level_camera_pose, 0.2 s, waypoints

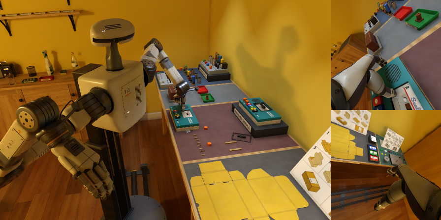R -218 469 474, 0 100 0, 90 0 -44, 96, tips 15 -12 123, 21 106 124, 4 106 125, -13 107 122, -28 104 102. L 79 837 1564, -1 100 -1, 15 -1 -99, 87, tips 15 4 124, 24 -98 126, 6 -98 125, -10 -41 58, -21 -40 52. Base. Camera 891, -2 48 88, 100 5 0
R446617368500600500590500456096t500500500i500500500m500500500r500500500l500500500 L520709641499600499515499401087t500500500i500500500m500500500r500500500l500500500 B500500500

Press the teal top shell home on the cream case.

L520709641499600499515499401088r500501504l501501504
